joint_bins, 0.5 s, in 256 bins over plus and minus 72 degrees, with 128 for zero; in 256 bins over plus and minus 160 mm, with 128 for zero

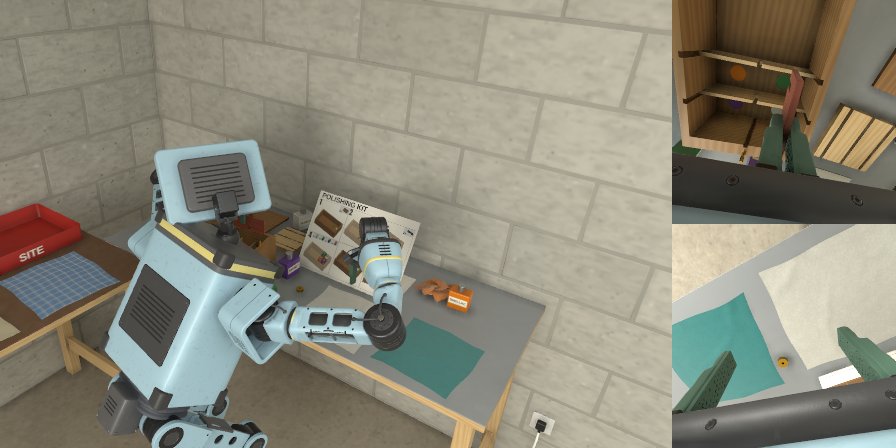R joints 145 66 -81 116 112 -112 55, 410 -329 193, 0 0 -100, 1 100 0, 110. L joints 148 61 -88 119 113 -105 -8, 409 285 177, 1 0 -100, 94 35 1, 5. Torso joints 328. Base. Camera -645 -1161 1137, 64 60 -48, 70 -71 6

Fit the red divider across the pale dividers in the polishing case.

128 128 128 128 128 128 128 255 128 133 130 144 131 131 141 0 128 128 128 128
